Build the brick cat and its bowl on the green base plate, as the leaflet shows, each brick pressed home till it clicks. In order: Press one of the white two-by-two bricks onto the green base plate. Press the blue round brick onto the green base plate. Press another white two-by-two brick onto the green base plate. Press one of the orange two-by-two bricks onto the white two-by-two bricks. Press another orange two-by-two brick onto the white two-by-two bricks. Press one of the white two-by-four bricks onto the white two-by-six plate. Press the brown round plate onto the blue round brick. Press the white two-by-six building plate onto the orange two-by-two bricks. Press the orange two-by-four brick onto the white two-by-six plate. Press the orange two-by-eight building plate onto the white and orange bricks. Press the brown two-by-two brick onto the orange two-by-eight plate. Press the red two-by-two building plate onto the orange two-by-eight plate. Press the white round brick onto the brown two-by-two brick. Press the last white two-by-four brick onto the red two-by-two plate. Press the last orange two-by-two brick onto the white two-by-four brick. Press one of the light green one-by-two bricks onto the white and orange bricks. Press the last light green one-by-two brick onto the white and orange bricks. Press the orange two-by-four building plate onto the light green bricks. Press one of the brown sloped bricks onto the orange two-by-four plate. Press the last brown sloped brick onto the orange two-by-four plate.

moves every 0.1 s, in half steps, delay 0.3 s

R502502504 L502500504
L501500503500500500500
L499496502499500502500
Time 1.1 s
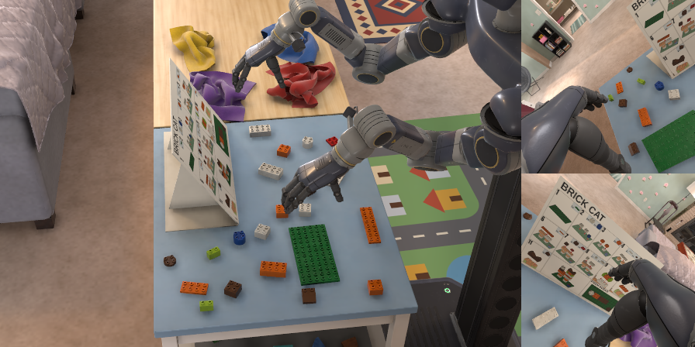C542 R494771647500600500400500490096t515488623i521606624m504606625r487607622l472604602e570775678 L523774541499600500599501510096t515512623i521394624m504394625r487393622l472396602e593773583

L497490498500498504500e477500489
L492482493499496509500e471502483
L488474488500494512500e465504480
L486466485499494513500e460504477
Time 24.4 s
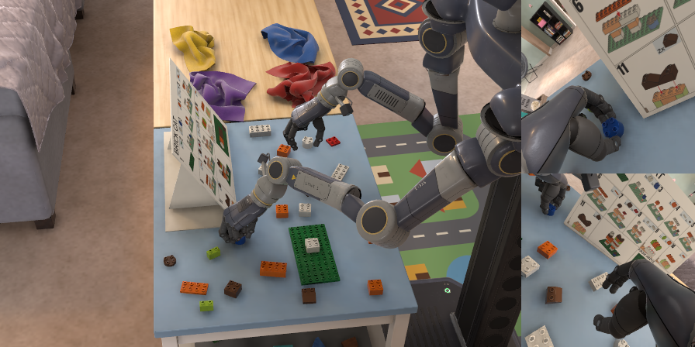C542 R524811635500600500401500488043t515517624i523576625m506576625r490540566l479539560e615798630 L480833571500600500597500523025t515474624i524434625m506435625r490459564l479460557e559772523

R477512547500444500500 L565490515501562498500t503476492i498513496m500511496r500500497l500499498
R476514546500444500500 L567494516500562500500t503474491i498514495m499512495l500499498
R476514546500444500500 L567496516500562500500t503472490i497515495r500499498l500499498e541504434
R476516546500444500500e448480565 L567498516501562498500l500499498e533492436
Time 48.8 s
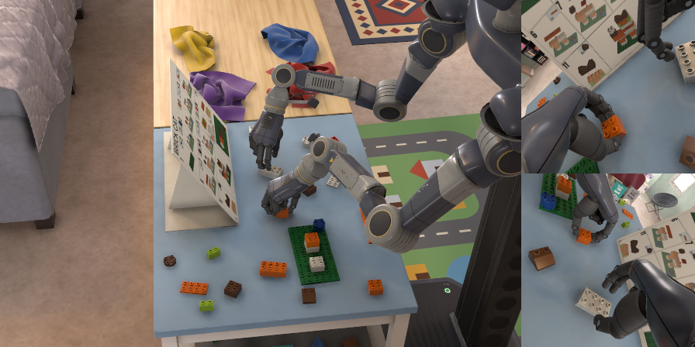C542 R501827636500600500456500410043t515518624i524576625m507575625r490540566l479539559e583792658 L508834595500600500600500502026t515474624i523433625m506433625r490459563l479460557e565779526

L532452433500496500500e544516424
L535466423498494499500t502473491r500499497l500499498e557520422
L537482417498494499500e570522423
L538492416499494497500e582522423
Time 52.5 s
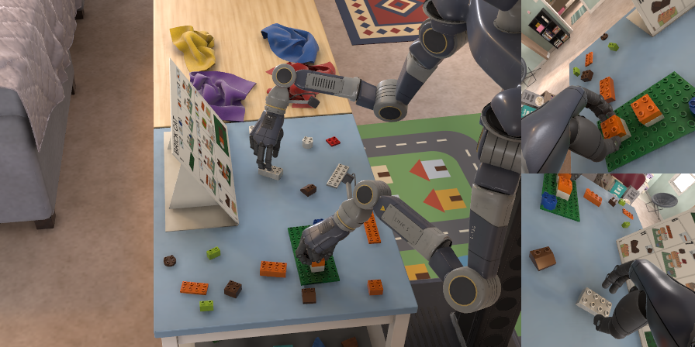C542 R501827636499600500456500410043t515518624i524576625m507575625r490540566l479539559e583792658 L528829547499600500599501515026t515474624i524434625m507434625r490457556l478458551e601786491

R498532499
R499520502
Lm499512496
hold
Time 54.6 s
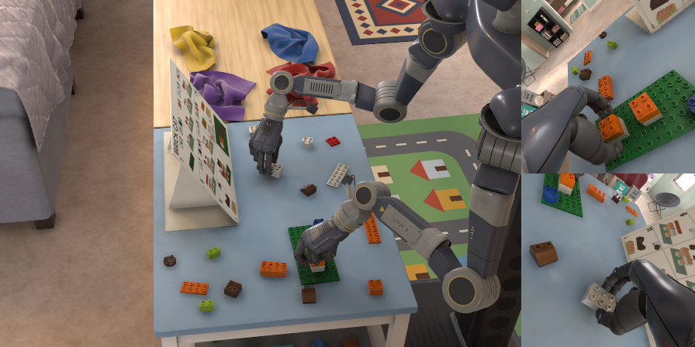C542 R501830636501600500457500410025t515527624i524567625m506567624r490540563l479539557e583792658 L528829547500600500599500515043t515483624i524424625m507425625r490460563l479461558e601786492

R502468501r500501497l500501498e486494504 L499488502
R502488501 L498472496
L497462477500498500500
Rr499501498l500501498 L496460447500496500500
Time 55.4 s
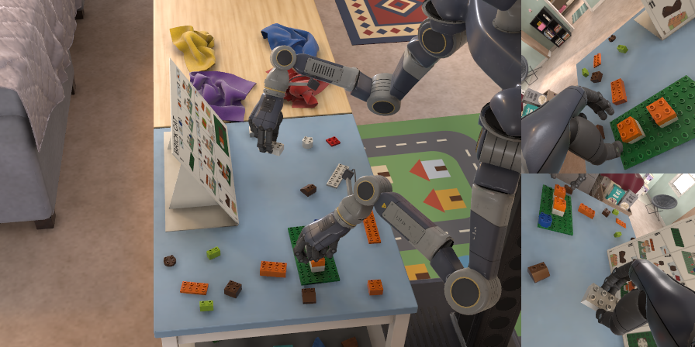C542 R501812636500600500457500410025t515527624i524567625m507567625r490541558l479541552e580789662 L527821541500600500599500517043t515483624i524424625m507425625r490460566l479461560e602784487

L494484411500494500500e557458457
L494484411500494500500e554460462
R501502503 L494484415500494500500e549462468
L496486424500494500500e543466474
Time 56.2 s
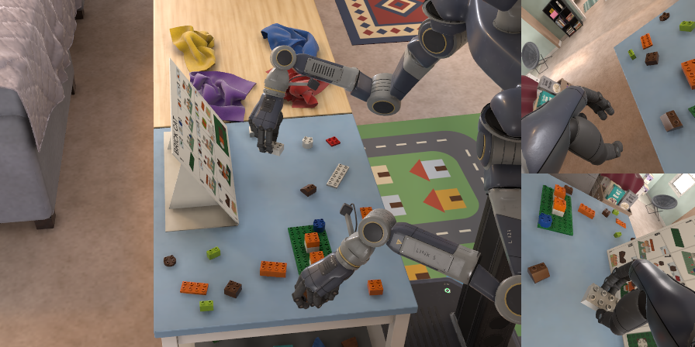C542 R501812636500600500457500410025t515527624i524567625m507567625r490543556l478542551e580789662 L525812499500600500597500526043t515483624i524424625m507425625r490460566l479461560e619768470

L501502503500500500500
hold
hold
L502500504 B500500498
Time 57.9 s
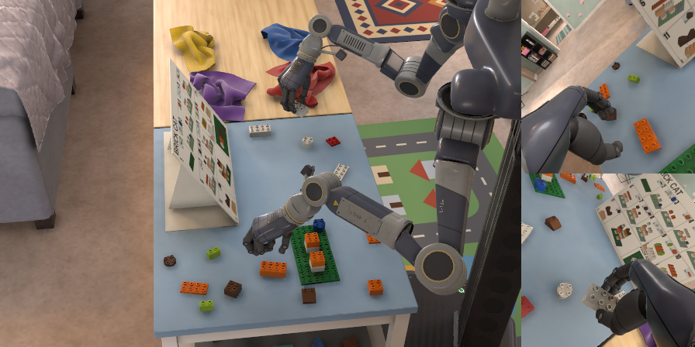C542 R523812684500600500429500429025t515527624i524567625m507567625r490543556l478542551e605789682 L497811543500600500600500493043t515483624i524424625m507425625r490460566l479461560e578766486

B504490428
B504491432
B504492438
B503493445
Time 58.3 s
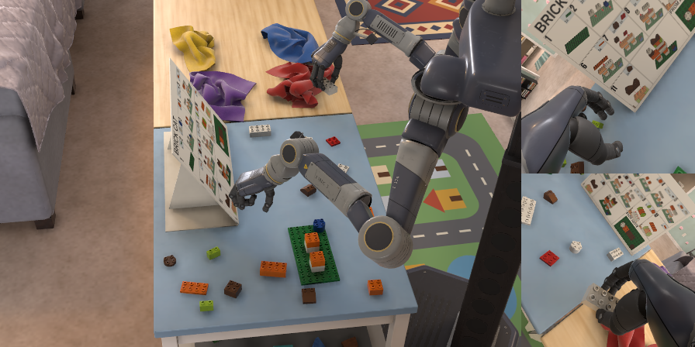C542 R551812713500600500413500451025t515527624i524567625m507567625r490543556l478542551e632789690 L489811584499600500594500467043t515483624i524424625m507425625r490460566l479461560e549766511

B502494453
B502495462
B502496472
B501497482
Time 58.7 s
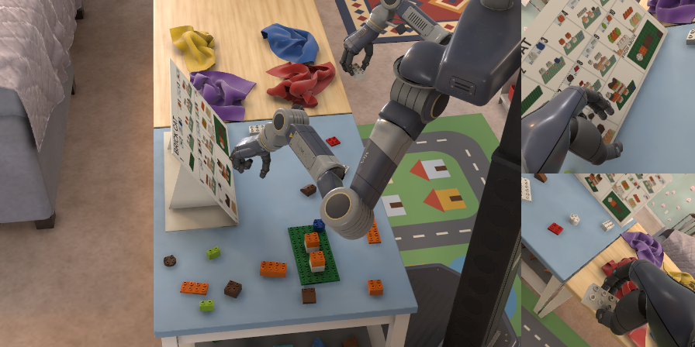C542 R574812729500600500405500468025t515527624i524567625m507567625r490543556l478542551e648789691 L489811614500600500587500450043t515483624i524424625m507425625r490460566l479461560e536766530

B501499492
hold
hold
hold
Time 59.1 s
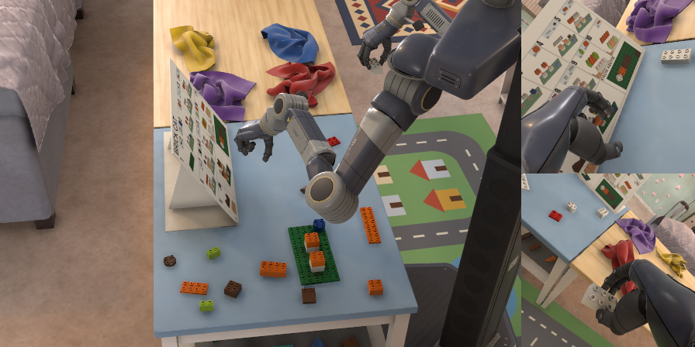C542 R584812734500600500403500475025t515527624i524567625m507567625r490543556l478542551e654789691 L491811625499600500583500444043t515483624i524424625m507425625r490460566l479461560e533766536

hold
hold
Li499499500
Lt500506501i498492501m499509495
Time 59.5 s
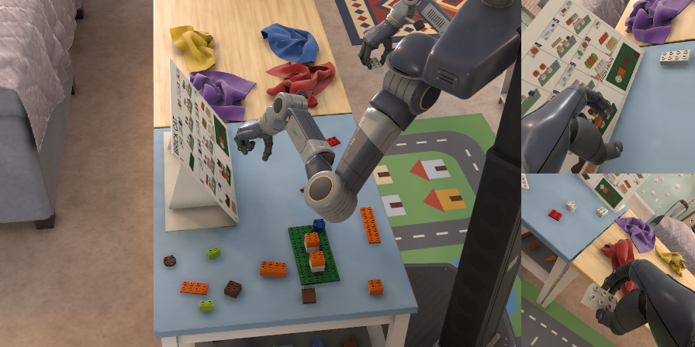C542 R584812734500600500403500475025t515527624i524567625m507567625r490543556l478542551e654789691 L491811626500600500583500444043t515483624i524424625m507425625r490460566l479461560e532766536

Lt500516501i496481501m498525480
Lt500524500i494478500m499528465
Lt500524498i494481498m501519460
Li495488497m501508471
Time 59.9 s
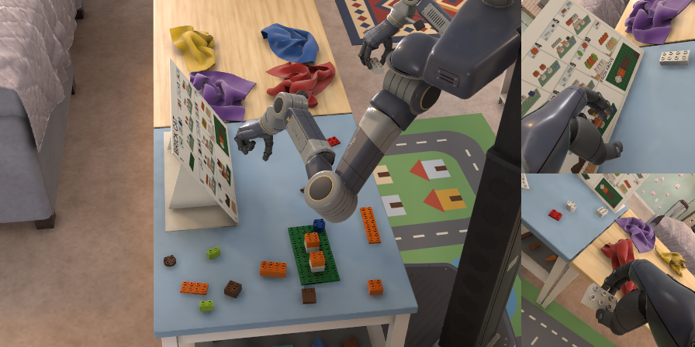C542 R584812734500600500403500475025t515527624i524567625m507567625r490543556l478542551e654789691 L491811626499600500583500444044t515484624i523422626m506427624r490460566l479461560e532766536

Lm501503488
Lm500501494
hold
Lm500500497e516510493
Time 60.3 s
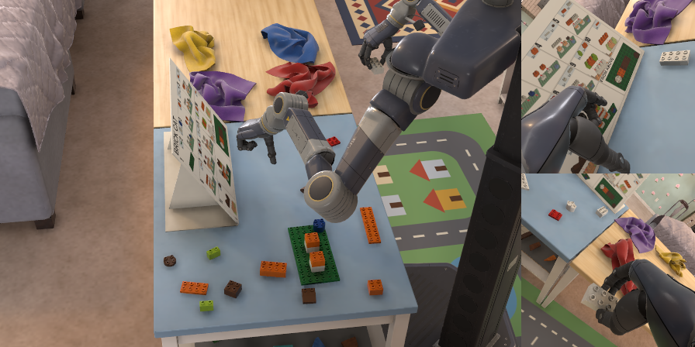C542 R584812734500600500403500475025t515527624i524567625m507567625r490543556l478542551e654789691 L491811626499600500583500444070t515511623i516396624m506456578r490460566l479461560e532766536

Le536538505
Le554558515
Le558562524
Rt505534486i498482494m498481492 Le556560531
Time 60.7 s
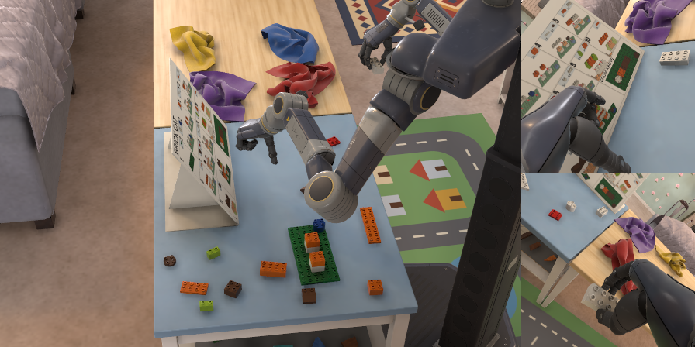C542 R584812734500600500403500475025t515527624i524567625m507567625r490543556l478542551e654789691 L491811626500600500583500444072t515512623i515395624m506456574r490460566l479461560e535770538

Le556554535
Le554548538
Le553544545
Le549540547
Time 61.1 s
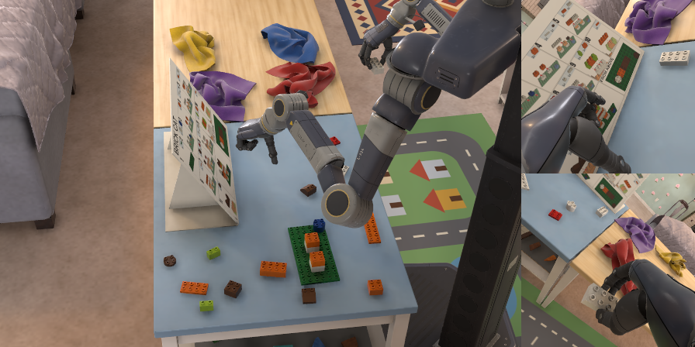C542 R584812734500600500403500475025t515527624i524567625m507567625r490543556l478542551e654789691 L491811626500600500583500444072t515512623i515395624m506457574r490460566l479461560e547784546

Le546534548
Le542526548
Le538522546
Le533518542
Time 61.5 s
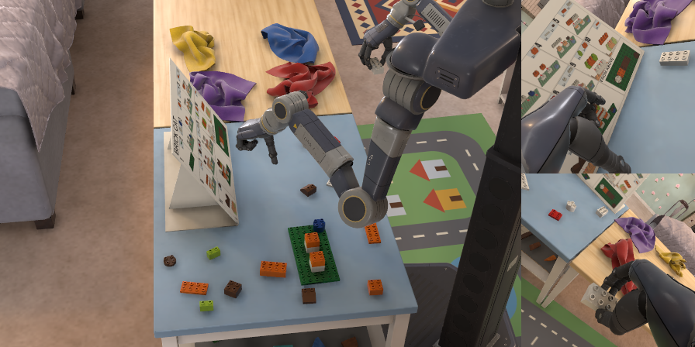C542 R584812734500600500403500475025t516526624i525567625m506567625r490543556l478542551e654789691 L491811626500600500583500444072t515512623i515395624m506457574r490460566l479461560e557793557

Le529514538
Le525510533
Lt500495501i500501500e522506529
L499486502t500485502i500510502
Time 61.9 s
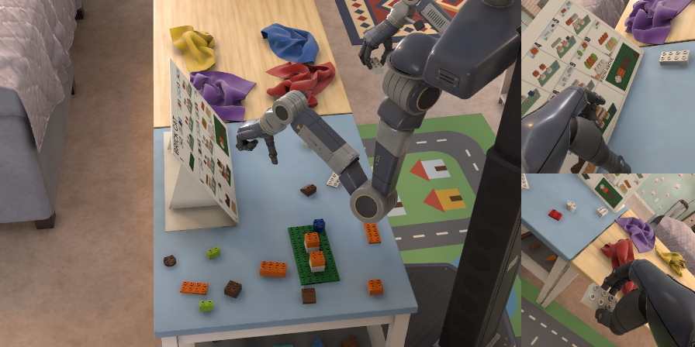C542 R584812734500600500403500475025t516526624i525567625m506567625r490543556l478542551e654789691 L491811626500600500583500444072t515512623i515395624m506457574r490460566l479461560e562796565

L499462497t500484500i500511502
L491448472500498500500t500487496i500515496
L480448440500494500500t500490490i500512493
Rt503535486m499482492 L472460417500492500500t501489484i500512486
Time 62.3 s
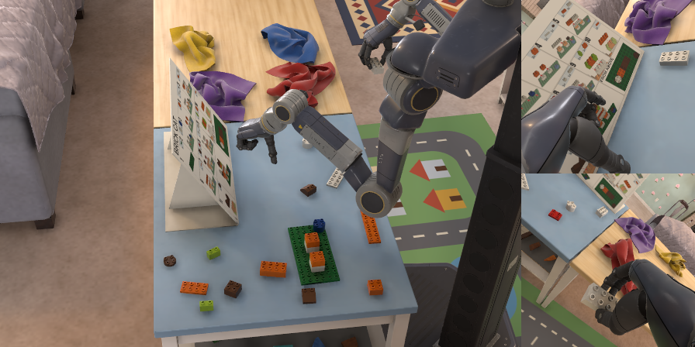C542 R584812734500600500403500475025t516526624i525567625m506567625r490543556l478542551e654789691 L491810626500600500583500444065t515507624i515398625m506457574r490460566l479461560e565797570

L472474405498492499500t501491486i501511486
L472484401498492499500t500497499i500502500
L470488401500494500500t500501499i500499499
L470490401501492498500t500499500i500500499
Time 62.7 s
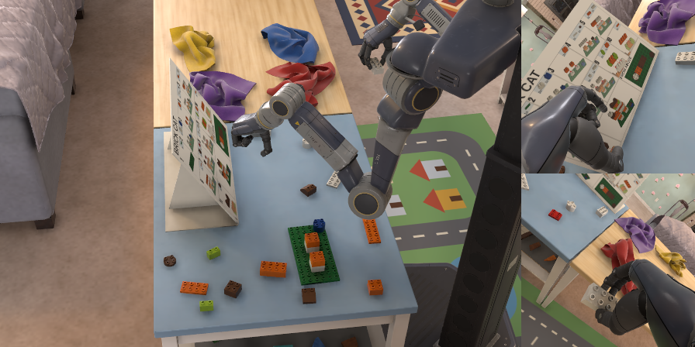C542 R584812734500600500403500475025t516526624i525567625m506567625r490543556l478542551e654789691 L486798610499600500585501448034t516487612i515419615m506457574r490460566l479461560e560795566

L468490400498492499500t500491496i501509494m500500498r500499498l500500498
L468490400498492499500t501485496i502515494m500500497r500500497l501500497
L467490402500492500500t500499497i500501497m500500501r500500501l501500500
L457500408500492500500m500500502r500500502l500500501
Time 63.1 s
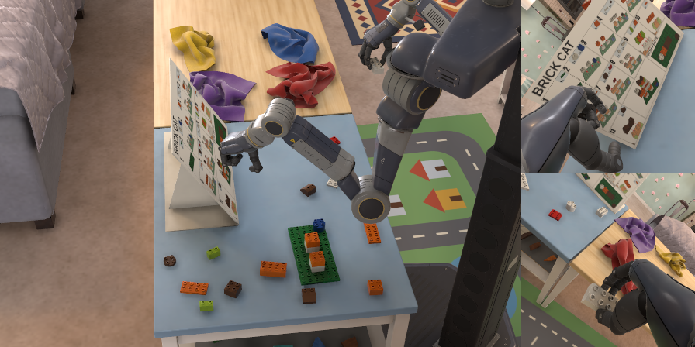C542 R584812734500600500403500475025t515526624i525567625m506567625r490543556l478542551e654789691 L481795590500600501588501452032t516485610i516421612m506457574r490460566l479461560e558795563

L444514417498492499500t500507500r500500502l500500502
L432532435498492499500
L421548456499494502500
L416558474499496502500
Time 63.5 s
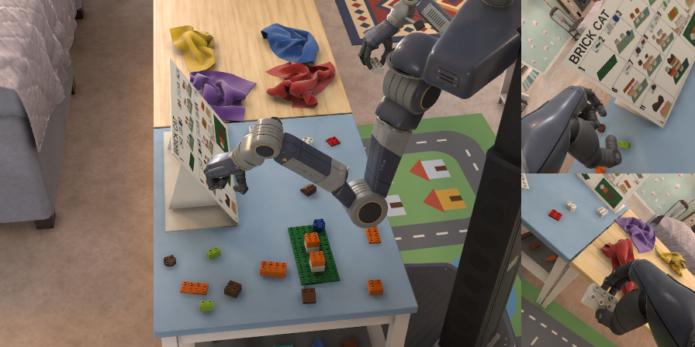C542 R584812734500600500403500475025t515526624i525567625m506567625r490543556l478542551e654789691 L471794565500600501591500458024t516480606i516425607m506457574r490460566l479461559e552790555

L414562485499496502500
L417570491
L424578495497496501500
L442584496
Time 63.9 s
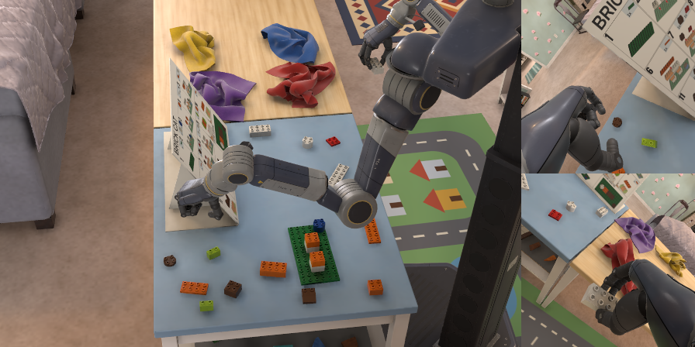C542 R584812734500600500403500475025t515526624i525567625m506567625r490543556l478542551e654789691 L453804555501600501592499461027t516482607i516424607m506456574r490460566l479461560e544785552

L462588498
L480574502
L494552506
L501530505
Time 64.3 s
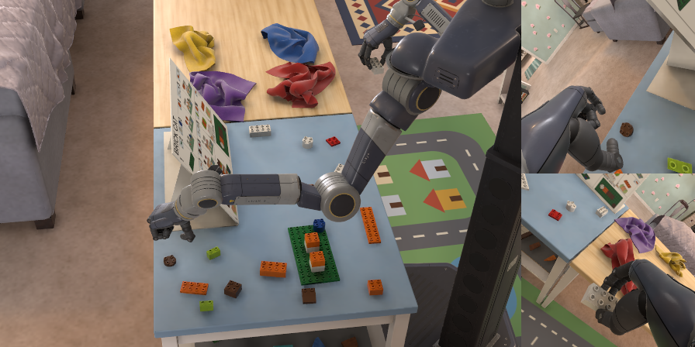C542 R584812734500600500403500475025t515526624i525567625m506567625r490543556l478542551e654789691 L439819553502600500593499463027t516482607i516424607m506456574r490460566l479461560e537781553

hold
L501504505
L500502504
hold
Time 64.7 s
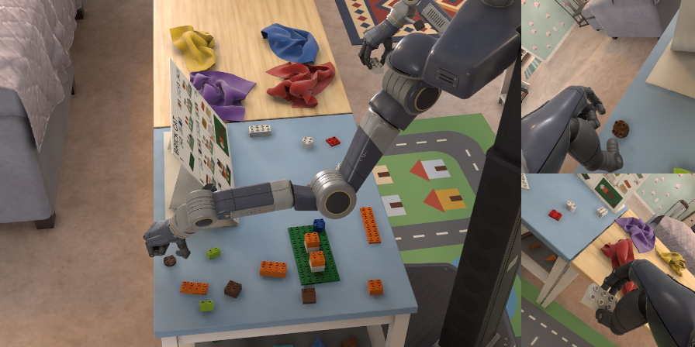C542 R584812734500600500403500475025t515526624i525567625m506567625r490543556l478542551e654789691 L437831553501600500593499463027t516482607i516424607m506456574r490460566l479461560e536781554

L500516504
L500538504499498502500
L500546504
L499538502
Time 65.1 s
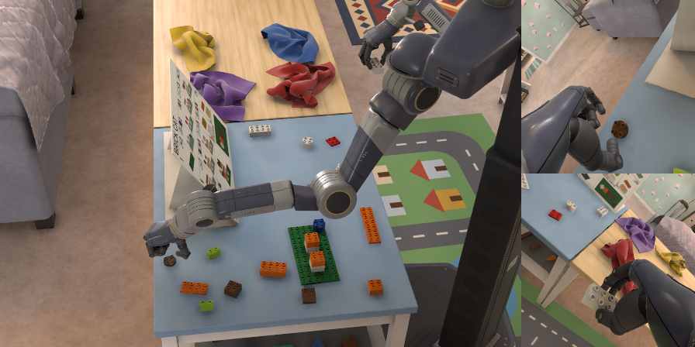C542 R584812734500600500403500475025t515526624i525567625m506567625r490543556l478542551e654789691 L437831553500600500593500463027t516482607i516424607m506456574r490460566l479461560e536781554

L499526502
L501516503
hold
L502506504500500500500
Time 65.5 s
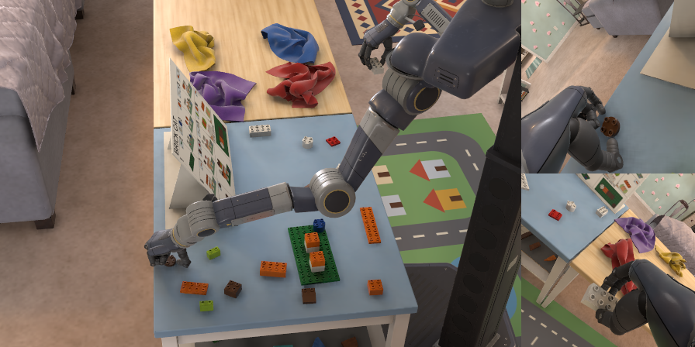C542 R584812734500600500403500475025t515526624i525567625m506567625r490543556l478542551e654789691 L436840553500600500593500464027t516482607i516424607m506456574r490460566l479461560e535781556

Rt502535486
hold
Lt500499500i500501501
Lt500495500i500504501
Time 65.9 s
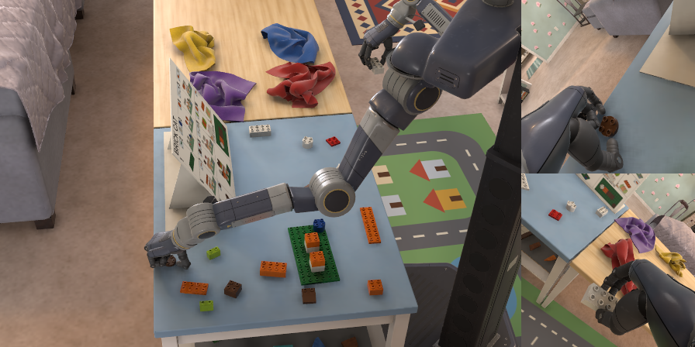C542 R585812734500600500403500475025t515526624i525567625m506567625r490543556l478542551e654789691 L436841553499600500593501464026t516482606i516424607m506456574r490460566l479461560e535781556

hold
Li501505500
Li501505500
Li501505500
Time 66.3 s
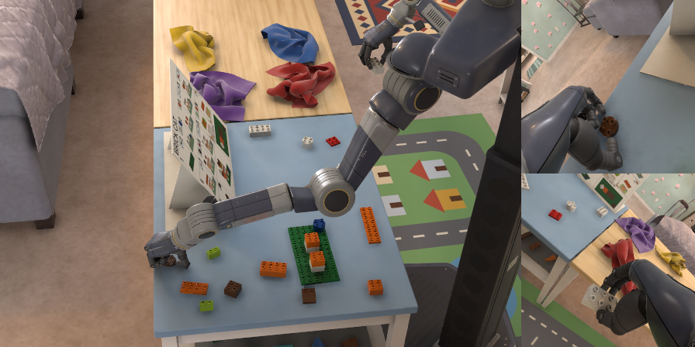C542 R584812734500600500403500475025t514526624i525566625m507567625r490543556l478542551e654789691 L436840553499600500593501464023t516479606i516426607m506456574r490460566l479461560e535781556

Lt500504500i500504500
hold
Rt505535485 Lt501499500i500501500m500500499l500500499
Lt501494499i501503499m500500497r500500497l500500497
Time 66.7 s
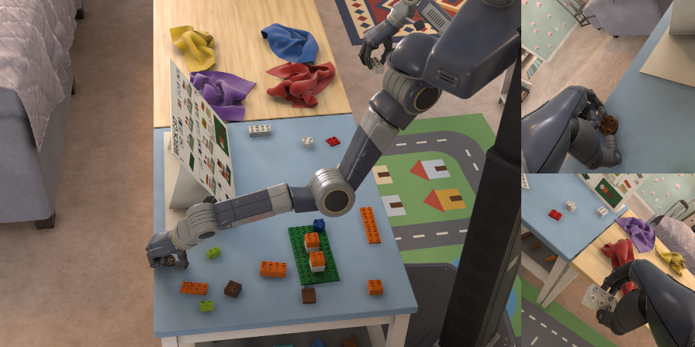C542 R584812734500600500403500475025t514526624i525566625m507567625r490543556l478542551e654789691 L436841553499600500593501464018t516477606i517431607m506456574r490460566l479461560e535781556

L503504502t501493499i501504499
L505490503t500494499m500500497r500500497l501500497
L505468503500502500500i500505499m500500497r500500497l501499498e505498484
L516440500500506500500t500497499i500504499m500500497r500500497l501499498
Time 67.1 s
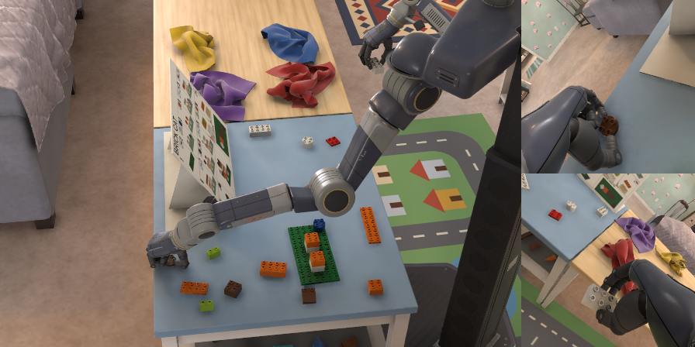C542 R584812734500600500403500475025t514526624i525566625m507567625r490543556l478542551e654789691 L436841553499600500593500464017t517477606i518433607m506456573r490460564l479461558e535781556

L533418499500512500500t500499500i500502500m500500497r500500497l500500498
L549414499500516500500i500503499m500500497r500499498l500500498
L561420499500518500500t500499500i501504499l500499498
L573434501499520497500t500498499i501505498m500499498r499499499
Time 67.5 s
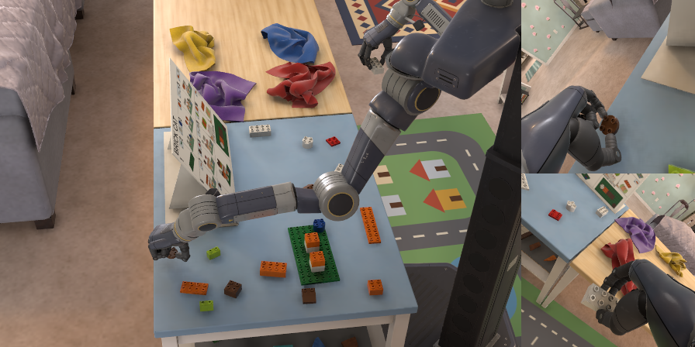C542 R584812734500600500403500475025t514526624i525566625m507567625r490543556l478542551e654789691 L440829553499600500592501460015t517475606i517433607m506456568r490460560l479460555e539783553

L587452507499522497500t500497499m500499498r499499498l500499499
L595472512501524498500t500496498i501506498m500499498l500499499
L600488515501522498500m500500498r500499498l500499498
L598496527499520497500m500500498
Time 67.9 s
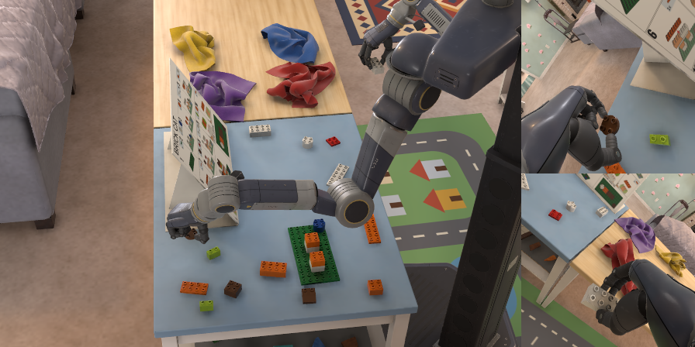C542 R584812734500600500403500475025t514526624i525566625m507567625r490543556l478542551e654789691 L456813553499600500585501447016t517475607i517433607m506456566r490459559l479459553e548788552

L592500545499520497500r500499499
L579504563501518498500r500499499
L563504578501514498500
L546504592499510497500
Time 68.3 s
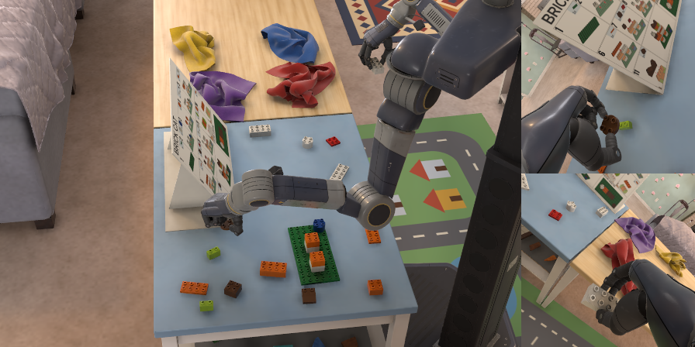C542 R584812734500600500403500475025t514526624i525566625m507567625r490543556l478542551e654789691 L475811557499600500577501436015t517474606i518433608m506455563r490458557l478458551e558793556

L535504599499506497500
L528504602501506498500
L527502601501506498500t500499499i501504498
L525502600500506500500t499500500i500503499m500500501r500500501l500501501
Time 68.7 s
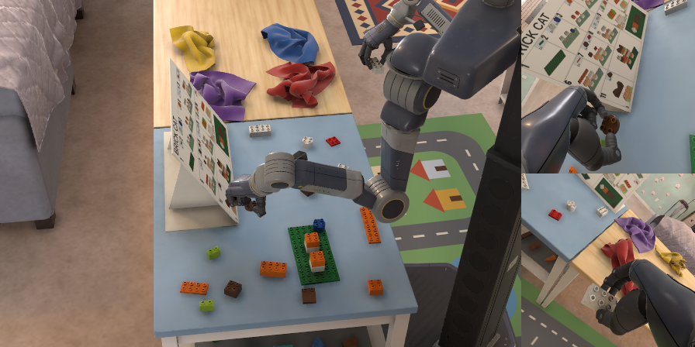C542 R584812734500600500403500475025t514526624i525566625m507567625r490543556l478542551e654789692 L488811574499600500570500429015t517474606i517433608m506455563r490457556l478458551e568797567

L525502600500506500500m500500502r500501502l500501502
Rt506535486i497482494 L527502601500504500500m500501503r500501503
L527504601500504500500m500501503l501501502
L527502601500506500500
